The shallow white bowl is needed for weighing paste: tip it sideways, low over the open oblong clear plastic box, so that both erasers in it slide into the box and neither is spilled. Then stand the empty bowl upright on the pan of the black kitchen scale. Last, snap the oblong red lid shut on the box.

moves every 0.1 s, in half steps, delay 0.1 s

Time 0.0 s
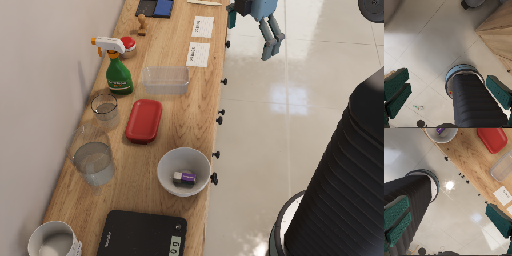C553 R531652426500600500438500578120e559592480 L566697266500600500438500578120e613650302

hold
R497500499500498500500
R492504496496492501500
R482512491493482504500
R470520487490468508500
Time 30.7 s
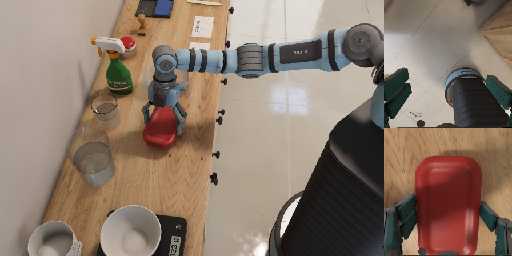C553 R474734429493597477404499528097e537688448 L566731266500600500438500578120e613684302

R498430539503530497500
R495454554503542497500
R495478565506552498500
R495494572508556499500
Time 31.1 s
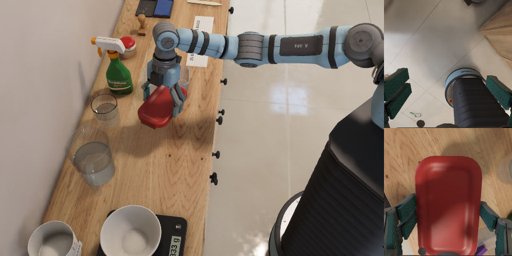C553 R473721438489598482415500552097e536683453 L566731266500600500438500578120e613684302

R495500572508556499500
R496504573508558497500
R495504572510558499500
R495504572510558499500
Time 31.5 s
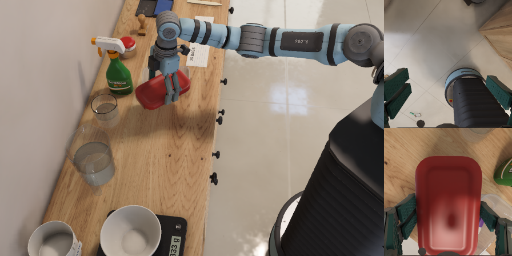C553 R472722454485599493444497583097e538680460 L566730266500600500438500578120e613684302

R496504573510556499500
R495506572510554499500
R496504563510550499500
R497502547508538499500
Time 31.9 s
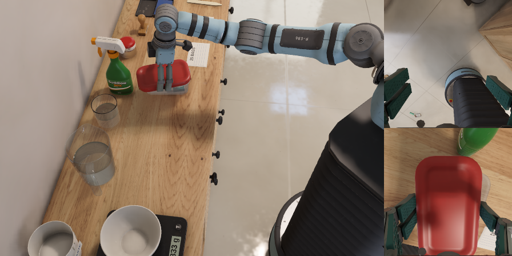C553 R471723470486599505483493598097e538677460 L566730266500600500438500578120e613684302

R498502530506524500500
R498500513504512501500
hold
hold
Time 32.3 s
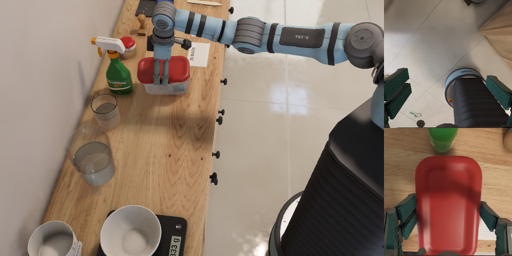C553 R470723475488599510500490599097e536674458 L566731266500600500438500578120e613684302

R502500499
hold
hold
R501512502498500501500
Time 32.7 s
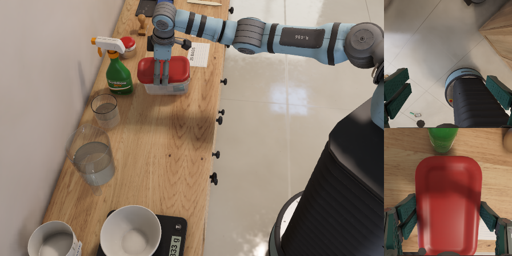C553 R470723475488599511499489599097e536675458 L566730266500600500438500578120e613684302

R501524502496500499500
R501524502
R501516502
R501510502
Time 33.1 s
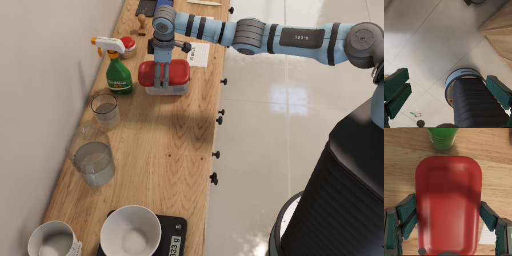C553 R471728476488599508499491600097e536675458 L566730266500600500438500578120e613684302

R499506504
R500502506
R501500508
R501498508
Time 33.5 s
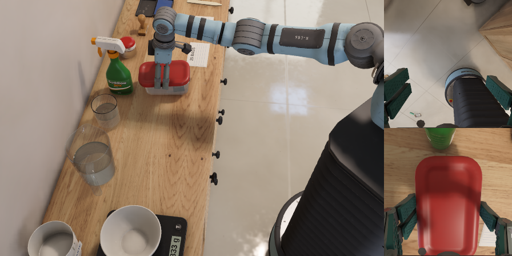C553 R470729477488599509499491600097e536675457 L566730266500600500438500578120e613684302

R503498508
R506500504
R509500501
R511500501
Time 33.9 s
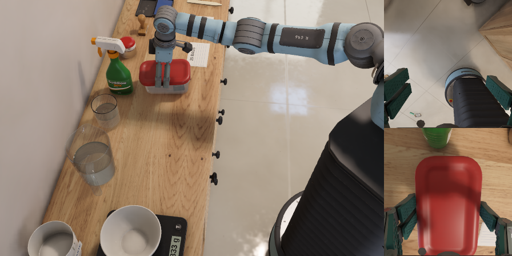C553 R471729478488599509499491600097e536675459 L566731266500600500438500578120e613684302

R511500501
R509500501498500501500
R504502501494500502500
R503506501491500505500
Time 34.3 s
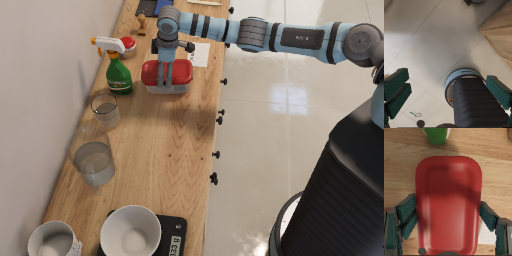C553 R473729478487599508500492600097e539677462 L566730266500600500438500578120e613684302

R503506501487500506500
R503506501487500506500
R503508501489500506500
R501512502493500504500
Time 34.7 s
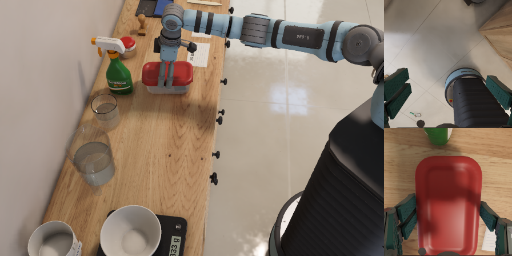C553 R473731478483599500500500600097e542678467 L566730266500600500438500578120e613684302

R500514500
R500518500
R500522500
R500522500
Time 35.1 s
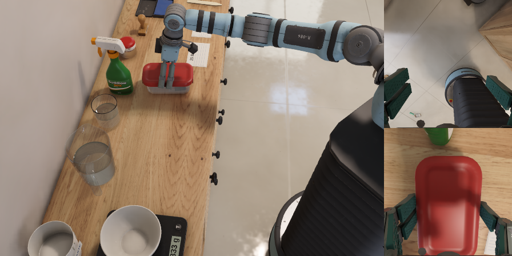C553 R473732478481598498500502600097e543678468 L567730265500600500438500578120e613684302

hold
hold
R500516500
R500512500
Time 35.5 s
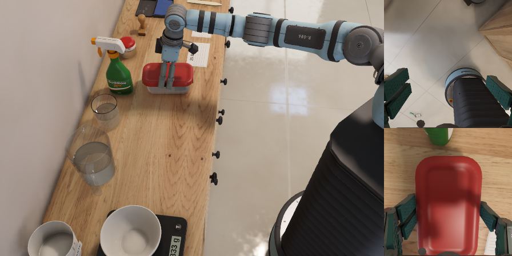C553 R473732478480598498500502600097e543678469 L567731265500600500438500578120e613684302

R501502502
R501492502
R500486500
R500484500
